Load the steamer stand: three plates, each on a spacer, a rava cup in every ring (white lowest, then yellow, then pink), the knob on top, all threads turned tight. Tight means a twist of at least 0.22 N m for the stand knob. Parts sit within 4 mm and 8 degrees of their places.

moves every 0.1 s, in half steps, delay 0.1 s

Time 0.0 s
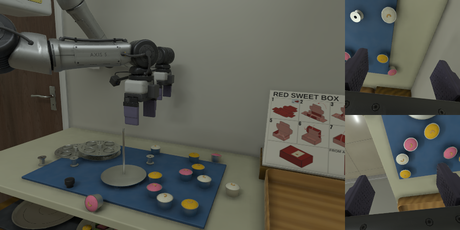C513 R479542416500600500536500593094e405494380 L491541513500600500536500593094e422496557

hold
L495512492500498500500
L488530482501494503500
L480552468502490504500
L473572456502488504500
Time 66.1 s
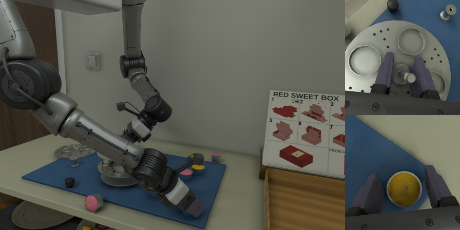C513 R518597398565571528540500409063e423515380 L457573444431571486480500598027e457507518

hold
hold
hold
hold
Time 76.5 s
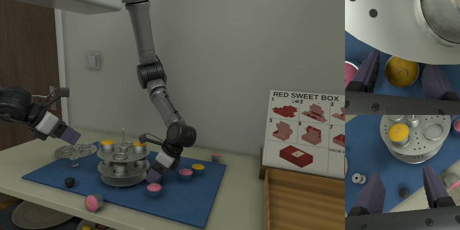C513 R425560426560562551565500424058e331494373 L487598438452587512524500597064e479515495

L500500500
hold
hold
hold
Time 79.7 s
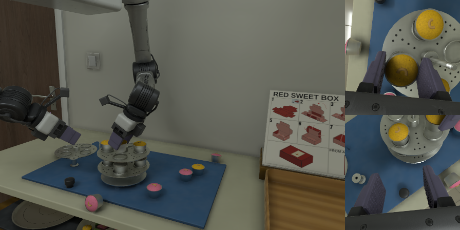C513 R425560426559563551565500424058e331494373 L459567431454587518536500593048e472514503

L500528500
L500524500500500500510
L500514500
hold
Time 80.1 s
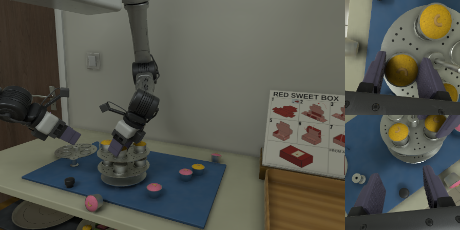C513 R425560426559563551565500424058e331494373 L458572431454587518536500593048e472514502

L500500500
L503498499
L516484495
L535466490499498502500
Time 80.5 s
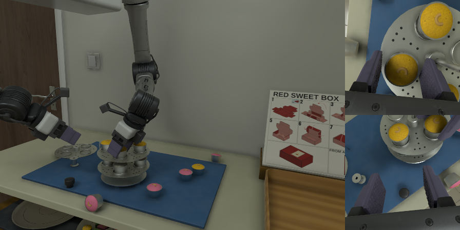C513 R425560426559563551565500424058e331494373 L460571431454587518536500593058e473514502

L558452490501492503500
L575446491501484504500
L587452499503476505500e553486511
L592466509502470507500e563480521
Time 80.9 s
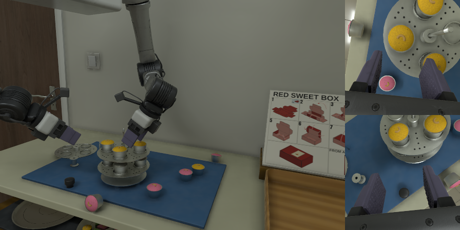C513 R425560426559563550565500424058e331494373 L475560429449585513525500597058e481513503

L593484518501466509500e546480526
L584498525501466509506
L577512529501466509500
L575520533499464508500
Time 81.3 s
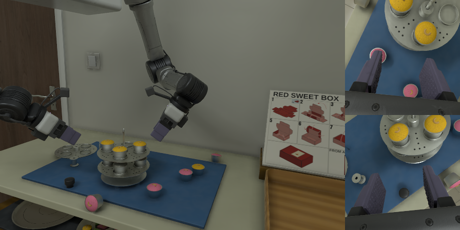C513 R425560426560562551565500424058e331494373 L491558433443582502504500600058e487509507

L572528536499464508500
L569534539499464508500
L563540539499466508500
L560546541498466508500
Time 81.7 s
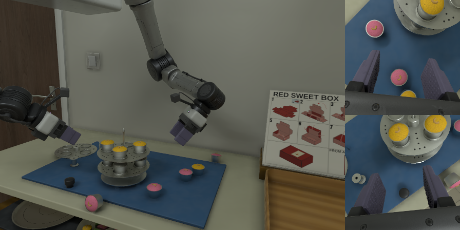C513 R425560426559563551565500424058e331494373 L507565441439578485477500597064e489507511

L557550540496464507500
L553552538496464507500
L548554535498464508500
L543556531496466507500
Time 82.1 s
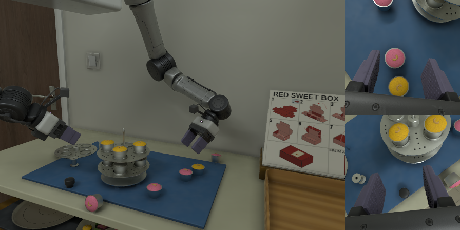C513 R425560426559563551565500424058e331494373 L519576450441574467452500588064e489507512

L532554525496474505500
L520546517499484502500
L511526506500492500500
hold
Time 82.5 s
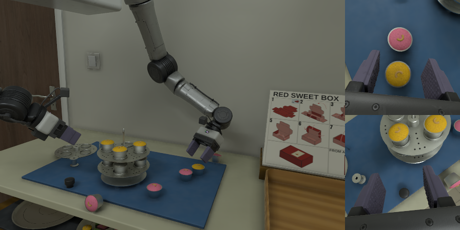C513 R425560426560563550565500424058e331494373 L525586454444571456438500578064e490508507

L501500503
hold
hold
hold
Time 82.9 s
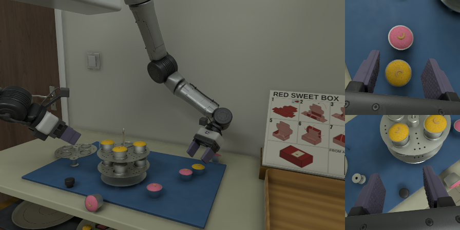C513 R425560426559563551565500424058e331494373 L525587454445571456437500578064e490509507

L500526500
L500552500
L499550497
L500534500
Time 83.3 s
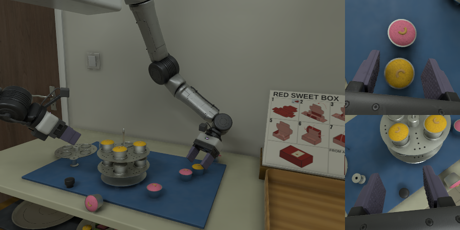C513 R425560426559563550565500424058e331494373 L525594454445571456437500578064e492510502

L501516503
L500506500
hold
L500500500500500500483
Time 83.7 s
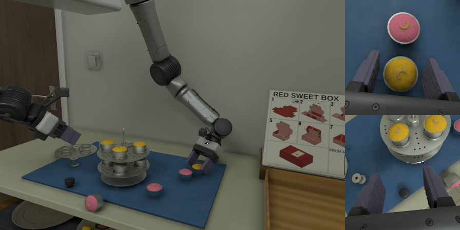C513 R425560426559563551565500424058e331494373 L525597455445571456437500578064e494510498

hold
hold
hold
hold
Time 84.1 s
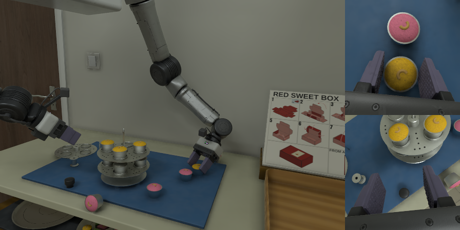C513 R425560426559563551565500424058e331494373 L525597455445571456437500578048e494510498

hold
L500496500500500500497
L498478499
L492454499500498500496
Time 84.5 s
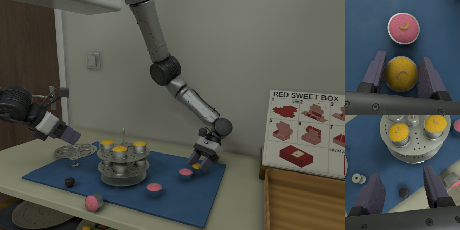C513 R425560426559563551565500424058e331494373 L525595454445571456437500578048e493510500

L476432503500496500508
L461418502500494500500
L445418501499494502500
L434424502497492501500
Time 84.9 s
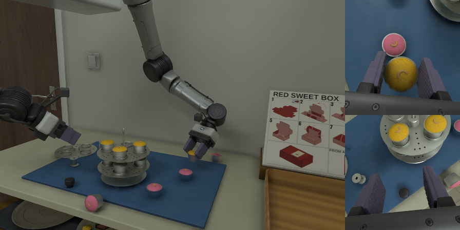C513 R425560426559562551565500424058e331494373 L519581455447571454435500576048e485508511

L423434502497492501500
L417442502499492502500
L411450501499490502500
L409456502500490500500
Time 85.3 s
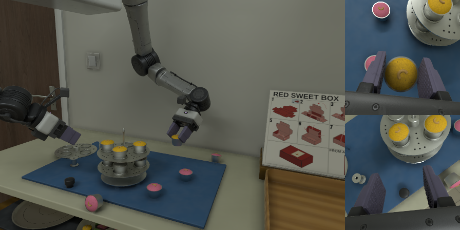C513 R425560426559562551565500424058e331494373 L500566455450571450430500571048e466502527

L405462502500490500500
L405470502500490500500
L403478502497490501500
L401486501497490501500
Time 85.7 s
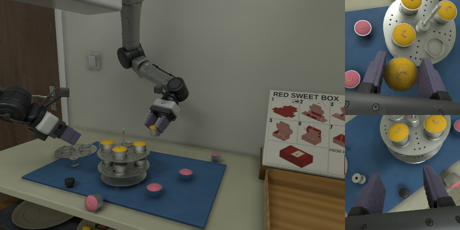C513 R425560426559563551565500424058e331494373 L482559455453571447425500566048e453496533

L402500504500488500500e408468504
L408516504500488500500e413472495
L434530502500492500500
L464538501
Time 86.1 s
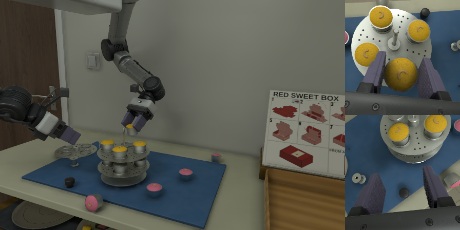C513 R425560426559563551565500424058e331495373 L462561456458571443420500560048e434489534

L487524500
hold
L500500500
L500500500
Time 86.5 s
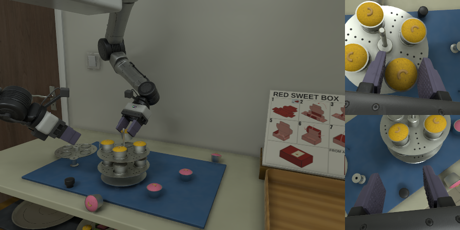C513 R425560426559563551565500424058e331494373 L459565456458571443419500559048e430489533

L500504500
L500514500
L500524500
L500528500
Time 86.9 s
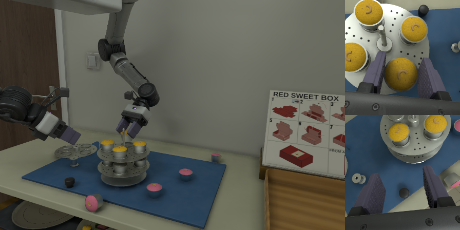C513 R425560426559563551565500424058e331494373 L459567456458571443420500559048e431490532

L500524500500498500510
L500514500
hold
hold
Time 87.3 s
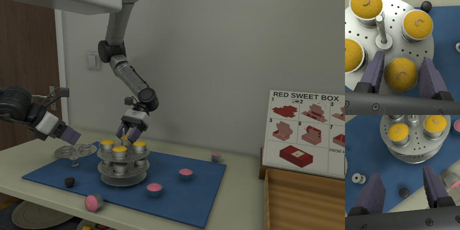C513 R425560426559563551565500424058e331494373 L459571456459571443419500559058e431492531

L500496500
L497480503500502500500
L489462509500504500500
L469456524500516500500
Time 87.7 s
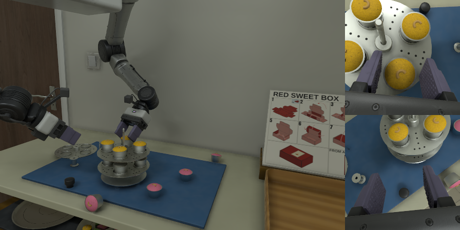C513 R425560426559563551565500424058e331494373 L459568456458571443420500559058e431491531

R499500504 L448462536500528500500
R492506518499490502500 L432478547500534500500
R486512537499480504500 L426494552499534502500
R481520551497472503500 L421506554499534502500
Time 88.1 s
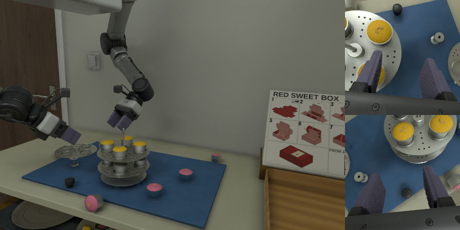C513 R424561429556563553569500427058e331495373 L447562465448571453433500574058e431483539

R475524563497468503489 L421514556500534500483
R473526569497466503500 L417522559500534500500e494476513
R473528571497466503500 L420528558500532500500
R473532571497468503500e539528509 L423530557500532500500
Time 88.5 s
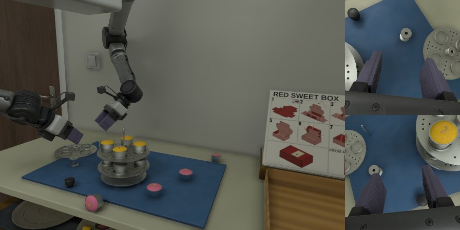C513 R419566443541566563584500445052e337500373 L429565477437571467454500589057e431477544

R470534572495468503500 L423532555502532501500
R471536570496466501500 L423536555502532501500
R471538568497466501500 L425540555500532500500
R476544561495466503500 L428542554500532500500
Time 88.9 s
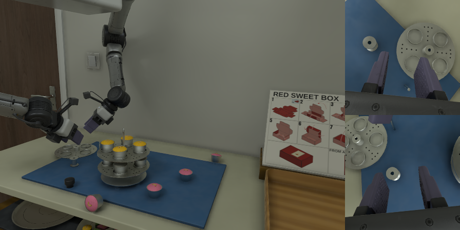C513 R413574458524568569595500468047e346505377 L412573489431571483476500597041e430475544

R477546558495468503500 L430544553500532500500
R482546542497476501500 L433548550500532500500
R491540522497486501500 L439550545500532500500
R496524507 L453546533500526500500
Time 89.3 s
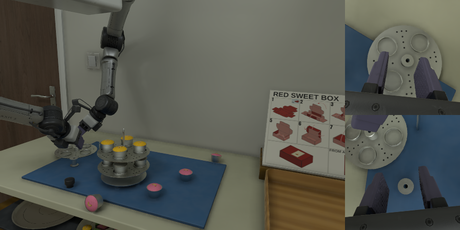C513 R408585469508571570599500488047e358512383 L396585502429571502503500600041e429480540

R499508502500498500500 L472536522500516500500
L488522511
R500498500
hold
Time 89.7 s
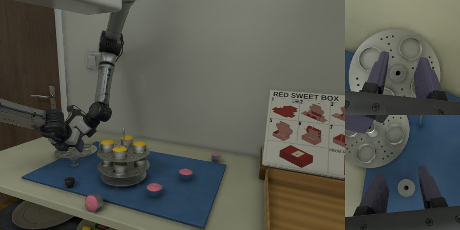C513 R408586470508571570599500489047e359512383 L392590504430571507510501599041e428484537

hold
R500530500e522510497 L500500500
R499556502
R503554499
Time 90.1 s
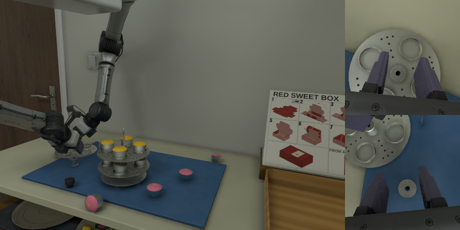C513 R408592470508571570599500489047e363514383 L392590504430571507510500599041e428484537

R500536500
R501520498
hold
R500500500
